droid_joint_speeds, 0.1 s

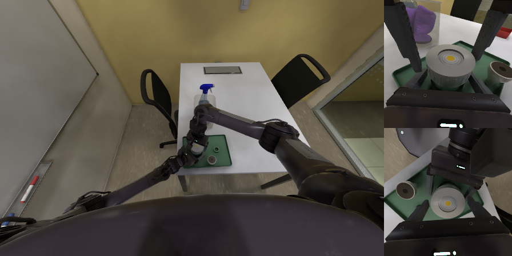R joints 54 19 -77 73 -79 -32 166, 466 -63 88, 0 0 -100, 48 88 0, 96. L joints 15 21 -67 72 5 3 -153, 468 -64 30, 59 -69 -42, -76 -65 0, 102. Torso joints 835. Base. Head -5 56. Camera 127 -6 784, 56 -5 -83, -8 -100 0

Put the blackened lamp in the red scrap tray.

[0.25, 0.13, -0.04, 0.41, -0.30, 0.15, 0.33, 0.13, -0.09, 0.24, 0.02, 0.37, 0.02, -0.12, 0.01, 0.07, -0.003, 0.000, 0.000, 0.00, 0.00, 0.00]
